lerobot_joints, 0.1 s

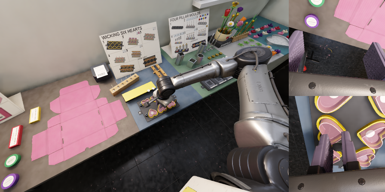R joints 93 65 -113 128 77 -73 -31, 388 -296 848, 1 0 -100, 100 9 1, 17. L joints 100 48 -93 69 95 -97 21, 619 407 1042, 0 0 -100, 0 -100 0, 94. Torso joints 269. Camera 214 -42 1404, 42 -32 -85, -61 -79 0
{"right_j1.pos": 92.8, "right_j2.pos": 64.7, "right_j3.pos": -113.5, "right_j4.pos": 127.5, "right_j5.pos": 77.4, "right_j6.pos": -72.5, "right_j7.pos": -30.9, "right_grip.pos": 18, "left_j1.pos": 100.1, "left_j2.pos": 48.5, "left_j3.pos": -92.6, "left_j4.pos": 69.4, "left_j5.pos": 94.6, "left_j6.pos": -97.0, "left_j7.pos": 21.1, "left_grip.pos": 100, "t1.pos": 269.5}

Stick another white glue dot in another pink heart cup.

{"right_j1.pos": 90.5, "right_j2.pos": 65.3, "right_j3.pos": -114.4, "right_j4.pos": 128.1, "right_j5.pos": 74.9, "right_j6.pos": -71.0, "right_j7.pos": -29.9, "right_grip.pos": 16, "left_j1.pos": 100.1, "left_j2.pos": 48.5, "left_j3.pos": -92.6, "left_j4.pos": 69.3, "left_j5.pos": 94.5, "left_j6.pos": -97.0, "left_j7.pos": 21.1, "left_grip.pos": 100, "t1.pos": 269.5}
